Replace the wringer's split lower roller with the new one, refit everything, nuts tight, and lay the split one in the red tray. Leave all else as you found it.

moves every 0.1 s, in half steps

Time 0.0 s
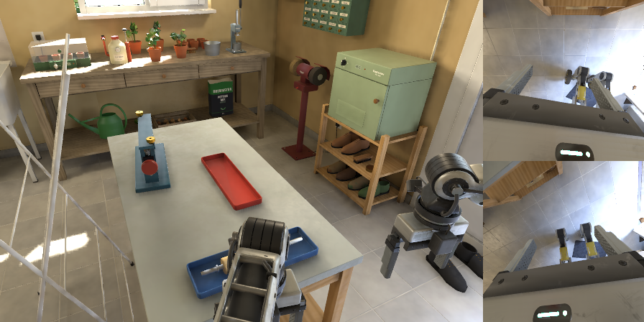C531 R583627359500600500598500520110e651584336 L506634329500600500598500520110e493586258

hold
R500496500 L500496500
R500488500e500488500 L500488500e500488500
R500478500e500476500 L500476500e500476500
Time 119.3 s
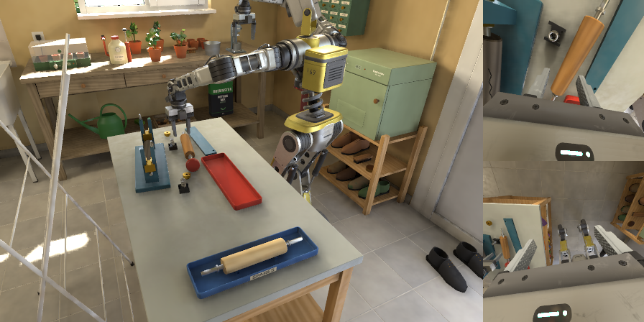C531 R504580694500600500577500564110e574536706 L432656573501600498586500551051e483575530

L447450501501440502500
L450456501500440500500
L450460501500438500500
L450460501500438503500
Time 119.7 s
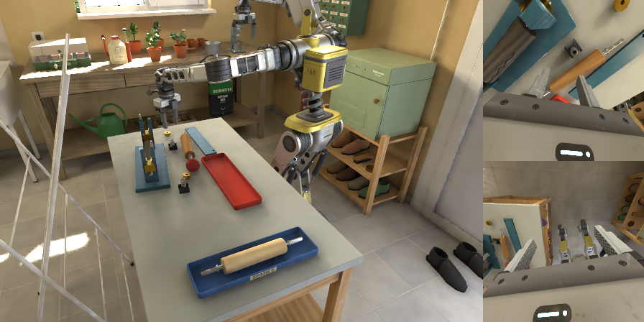C531 R504580694500600500577500564110e574536706 L421646573501600499554500584051e478576534

L450460501500440503500
L447462501500440500500
L441462500500440500500
L437464501498440501500
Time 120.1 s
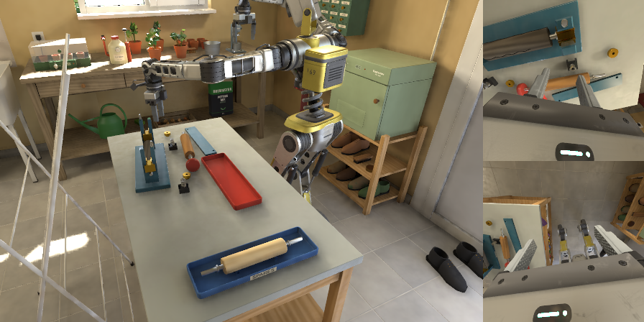C531 R504580694500600500577500564110e574536706 L409637573501600500511500599051e472578540

L435468502500446503500
L438474502500454503500
L456492500500468500500
L476508500500484500500
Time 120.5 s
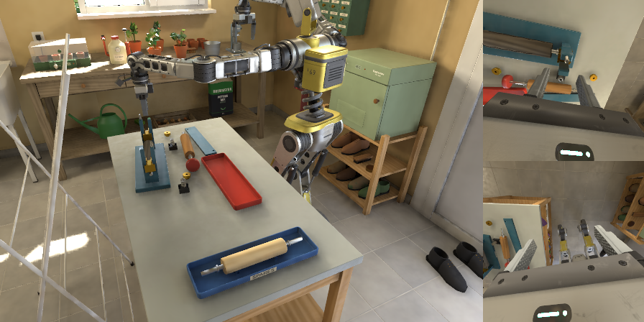C531 R504580694500600500577500564110e574536706 L397632574501600500476500597051e465580551

L490508497498494501500
hold
L500500500
hold
L500502500
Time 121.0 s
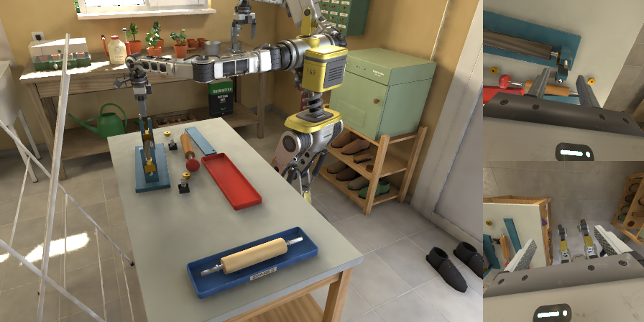C531 R504580694500600500577500564110e574536706 L395633574500600500473501596051e464580552

L500514500
L498528501
L498550501
L500564500501500502500
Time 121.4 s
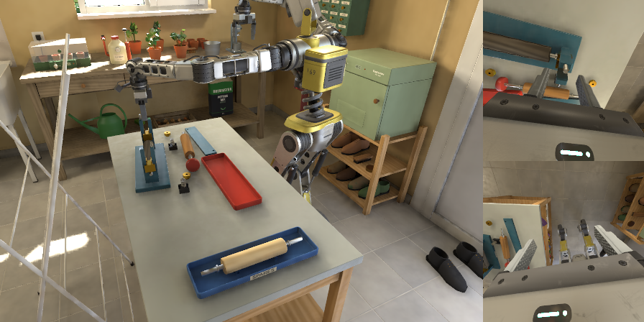C531 R504580694500600500577500564110e574536706 L395640574500600499473501596051e464581552

L500566500
L500560500
L500544500
L500526500
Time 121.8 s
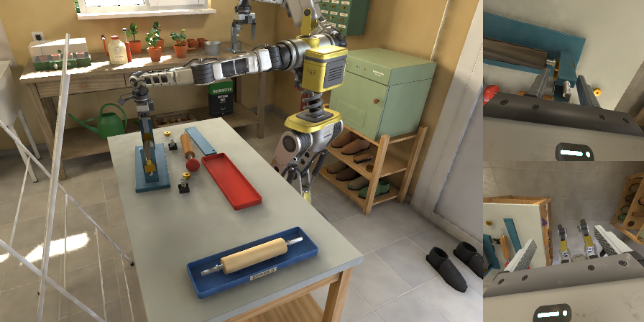C531 R504580694500600500577500564110e574536706 L395653574500600500473500596051e463584553

L500510500
hold
L500500500
L500500500500500500460
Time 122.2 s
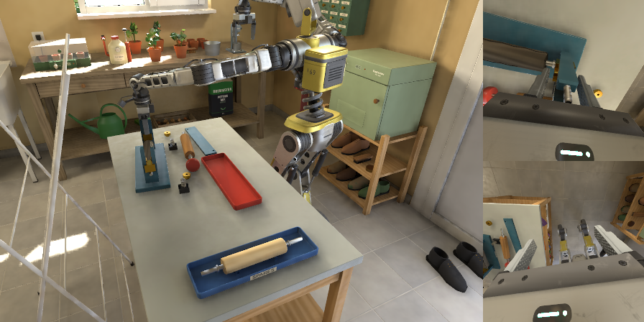C531 R504580694500600500577500564110e574536706 L395654574500600500473500596051e463584554

L500500500500500500460
L500500500500500500463
hold
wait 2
L500486500
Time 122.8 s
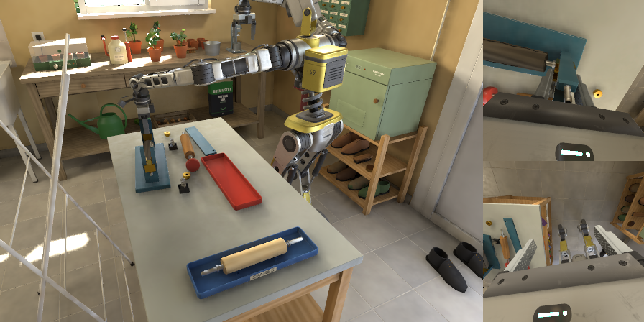C531 R504580694500600500577500564110e574536706 L395654574500600500473500596037e463584554

L500468500
L500442500
L500422500
L500412500
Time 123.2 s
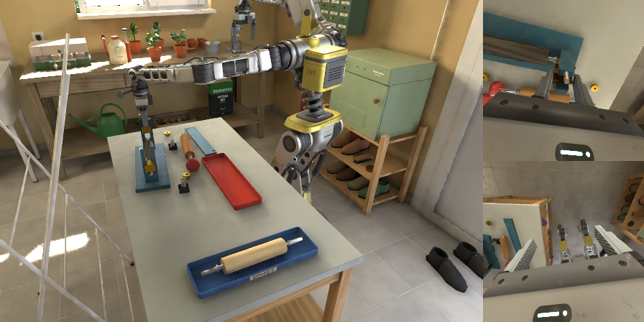C531 R504580694500600500577500564110e574536706 L395643574500600500473500596037e464582552

L500410500
L500412500
L501416502e496482508
L508432511
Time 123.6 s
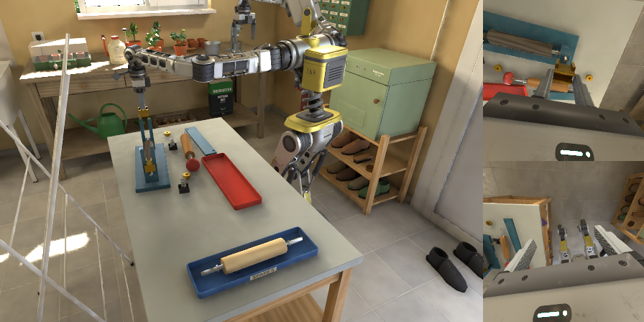C531 R504580693500600500577500564110e574536706 L395623574500600500473500596037e464579552

L515456524
L526494543
L535526561
L541554564
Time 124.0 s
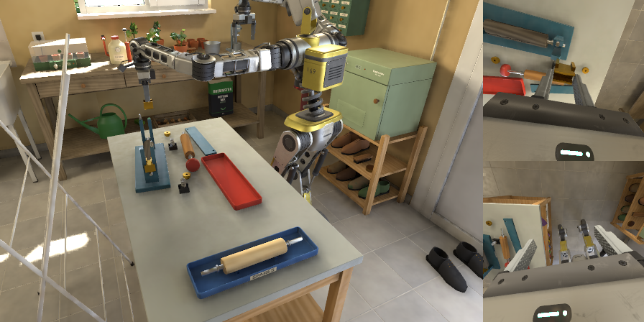C531 R504580694500600500577500564110e574535706 L400621583499600500473500596037e464578551

L538572561
L532584553
L528590546
L524594537
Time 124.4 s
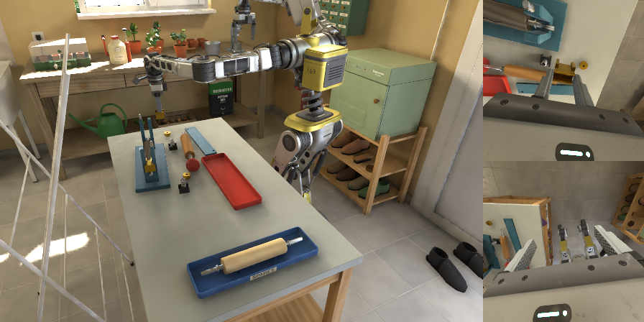C531 R504580694500600500577500564110e574535706 L408639595500600500473500596037e465580550

L519596531
L513598522
L510594515e488518521
L506578508e489510520
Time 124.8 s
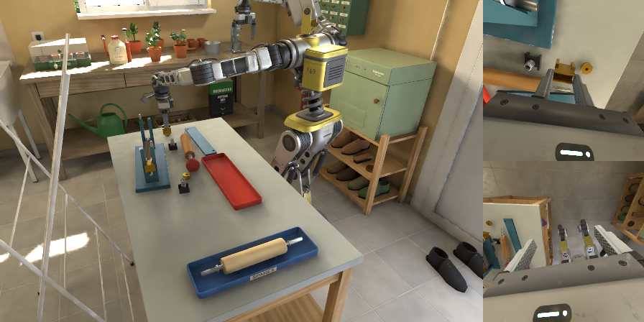C531 R504580694500600500577500564110e574536706 L411661600500600500473500596037e463585554

L501556504
L500536500
L502522499
L500510500
